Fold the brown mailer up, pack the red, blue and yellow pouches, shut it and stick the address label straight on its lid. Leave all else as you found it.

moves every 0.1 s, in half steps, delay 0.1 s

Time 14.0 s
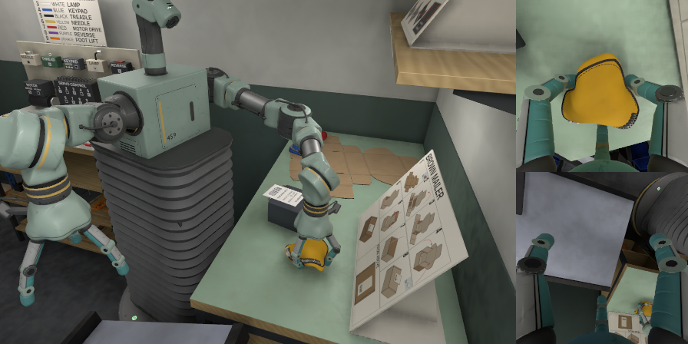C529 R420606359500600500555500584142t500418647i571541647m429541647e352554378 L534653415500600500595500468069t500545647i539477646m468482648e526585485

hold
hold
hold
L500496506
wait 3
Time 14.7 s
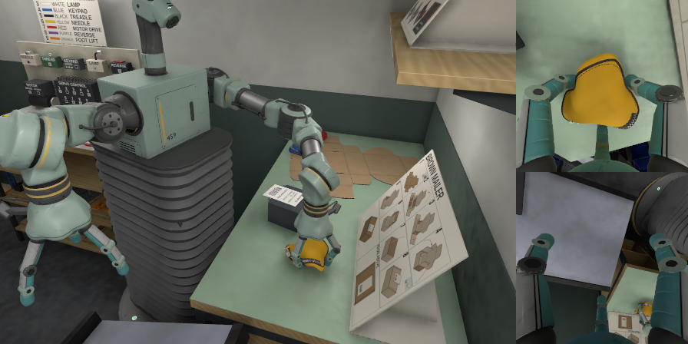C529 R420606359500600500555500584142t500418647i571541647m429541647e352554378 L534653415500600500595500468069t500545647i539477646m468482648e526585485

Lt500512500i511494500m498498497
Lt500514501i514492500m480487500
Lt500510502i511493501
Lt500506502i508495501m483490500
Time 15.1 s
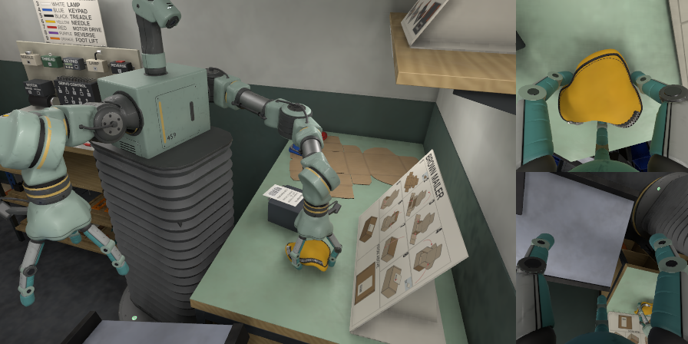C529 R420606359500600500555500584142t500418647i571541647m429541647e352554378 L534653415500600500595500468098t500558648i551471647m454473649e526585485

Lt500507501i506497501m488493499
Lt500508501i506497501m491495500
Lt500509500i506497500m493496500
Lt500509499i506496500m494496500
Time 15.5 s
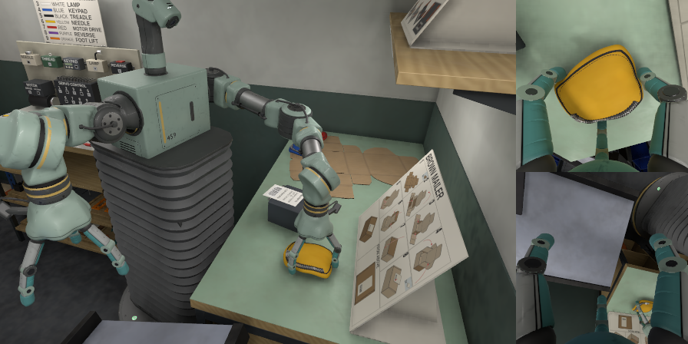C529 R420606359500600500555500584142t500418647i571541647m429541647e352554378 L534653415500600500595500468120t500567649i559466648m441466648e526585485

Lt500509499i506496500m494496500
Lt500508499i506496500m494496500
Lt500507499i506496499m493497499
Lt500506498i506497498m494497498
